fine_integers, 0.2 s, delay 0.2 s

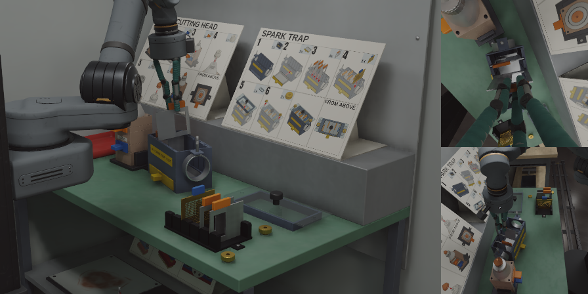R 570 178 205, 10 -3 -99, 96 26 9, 14. Camera -563 -1228 625, 65 70 -29, 73 -68 1
56957,17751,20548,18517,24174,528,1403

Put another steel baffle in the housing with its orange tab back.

56976,17797,19207,18669,24388,320,25
